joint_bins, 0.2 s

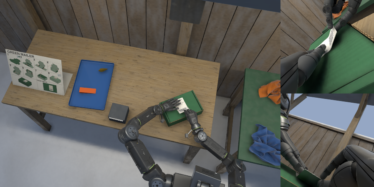R joints 44 12 -62 96 140 31 -96, 600 150 908, 69 55 -46, 43 20 88, 0, tips 12 27 104, 15 40 104, 5 38 54, -8 35 49, -18 35 44. L joints -58 133 32 94 -14 12 117, 611 251 845, 18 -16 -97, -71 66 -24, 27, tips 46 -87 62, 23 -122 80, 4 -132 82, -15 -124 80, -33 -103 71. Torso joints 595. Base. Camera -109 250 2594, 41 12 -90, 23 -97 -2

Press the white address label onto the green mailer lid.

129 128 128 128 129 128 128 17 128 124 128 127 133 128 128 128 129 128 128 128 128 128 128 128 128 128 128 128 128 128 38 128 128 128 128 128 128 129 130 130 128 128 128 128 128 128 128 128 128 128
